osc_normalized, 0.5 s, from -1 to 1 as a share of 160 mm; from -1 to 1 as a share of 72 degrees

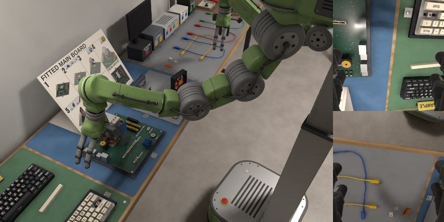R 479 -235 160, 0 0 -100, -34 94 0, 126, tips 18 -74 147, 18 74 147, -18 74 147, -18 -74 147. L 456 619 144, 7 16 -98, -25 96 14, 126, tips 19 74 146, 18 -74 147, -18 -74 146, -18 74 147. Base. Camera -146 958 930, 46 -56 -69, -78 -63 -2

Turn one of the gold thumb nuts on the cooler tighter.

[0.000, 0.000, 0.000, 0.000, 0.000, 0.000, -1.00, 0.000, 0.000, 0.000, 0.000, 0.000, 0.000, 0.000, 0.000, 0.000, 0.000, 0.000, 0.000, 0.335, 0.165, -0.395, 0.016, -0.008, 0.023, -1.00, 0.000, 0.000, 0.000, 0.000, 0.000, 0.000, 0.000, 0.000, 0.000, 0.000, 0.000, 0.000, 0.000, 0.000, 0.000]
